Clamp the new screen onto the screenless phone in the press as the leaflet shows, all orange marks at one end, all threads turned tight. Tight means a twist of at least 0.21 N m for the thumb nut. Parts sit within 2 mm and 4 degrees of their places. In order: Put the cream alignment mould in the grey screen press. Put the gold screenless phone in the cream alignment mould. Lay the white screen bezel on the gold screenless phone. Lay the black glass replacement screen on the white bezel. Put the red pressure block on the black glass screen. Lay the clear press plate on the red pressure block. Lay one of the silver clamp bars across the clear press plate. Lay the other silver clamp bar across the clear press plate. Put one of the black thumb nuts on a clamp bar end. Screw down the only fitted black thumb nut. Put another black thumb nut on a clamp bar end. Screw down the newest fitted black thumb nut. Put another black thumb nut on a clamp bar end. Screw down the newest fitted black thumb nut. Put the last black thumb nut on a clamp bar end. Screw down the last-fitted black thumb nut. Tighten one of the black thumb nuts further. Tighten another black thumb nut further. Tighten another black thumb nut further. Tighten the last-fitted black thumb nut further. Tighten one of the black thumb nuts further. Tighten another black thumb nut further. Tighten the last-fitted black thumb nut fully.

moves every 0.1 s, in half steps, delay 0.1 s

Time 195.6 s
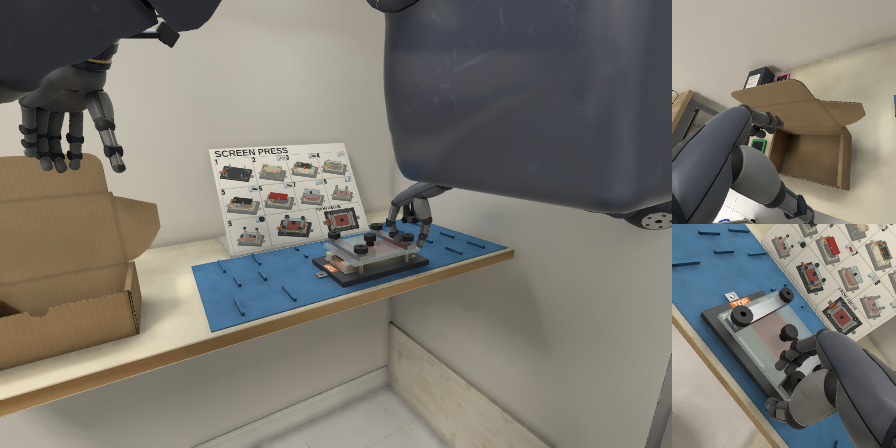C516 R534554420499600500424499565038t515522625i523571626m509579627r490540566l478539559e629528389 L410507369500600500590500456096t515512623i521394624m504394625r487393622l472396602e415498291

R543504554m497490498
R497504551i498492499m499495499 L506496502
R504496493499500504500i499493499m500499500 B500500500
Ri499492499
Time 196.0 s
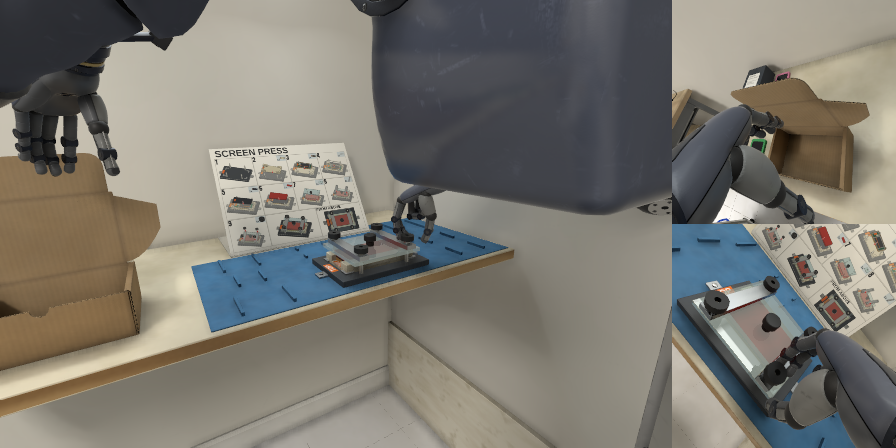C516 R537554426500600500425500566037t515522625i524577626m506571625r490540566l478539559e632525389 L408507370501600500590500456096t515512623i521394624m504394625r487393622l472396602e415498291

Ri499491499m500501500
Ri499491498m500501500 L509498501
R507500497i499490498
R507500500i499489498
